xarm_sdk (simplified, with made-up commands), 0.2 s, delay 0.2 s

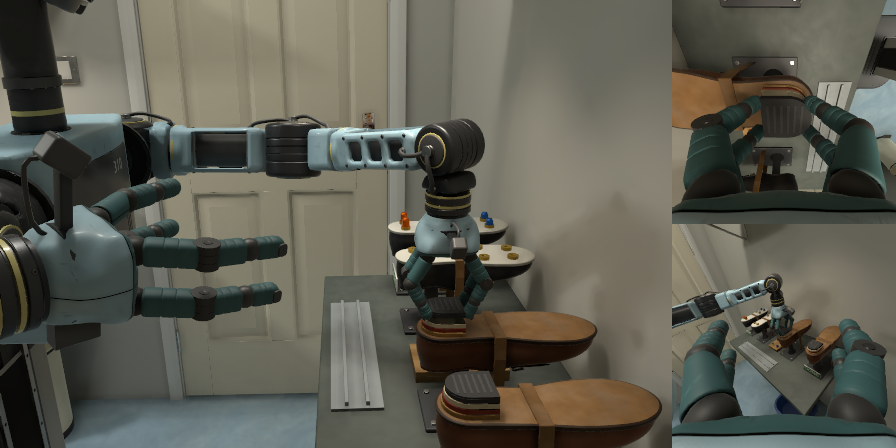R 323 -304 391, 68 73 -7, 72 -68 -17, 112, tips 19 -66 131, 19 66 131, -19 66 131, -19 -66 131. L 564 9 176, 0 0 -100, -100 1 0, 41, tips 19 28 130, 19 -29 131, -19 -29 131, -19 29 131. Base. Camera 426 -735 541, -1 95 -31, 100 0 -3
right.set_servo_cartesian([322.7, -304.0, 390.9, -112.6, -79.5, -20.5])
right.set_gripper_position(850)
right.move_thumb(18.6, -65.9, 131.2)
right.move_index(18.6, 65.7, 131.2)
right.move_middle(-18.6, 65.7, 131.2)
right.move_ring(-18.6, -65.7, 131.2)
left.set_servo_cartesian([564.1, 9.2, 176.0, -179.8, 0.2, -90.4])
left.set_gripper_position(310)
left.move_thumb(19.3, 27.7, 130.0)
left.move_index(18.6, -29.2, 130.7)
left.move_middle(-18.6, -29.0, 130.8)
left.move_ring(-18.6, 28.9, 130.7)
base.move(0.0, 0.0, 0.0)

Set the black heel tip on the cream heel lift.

right.set_servo_cartesian([322.7, -304.0, 390.9, -112.8, -79.5, -20.3])
left.set_servo_cartesian([564.7, 9.0, 167.1, -179.8, 0.2, -90.4])
left.set_gripper_position(196)
left.move_thumb(18.3, 9.0, 124.1)
left.move_index(20.6, 2.4, 118.7)
left.move_middle(-16.6, 2.0, 118.8)
left.move_ring(-16.6, -2.1, 118.7)
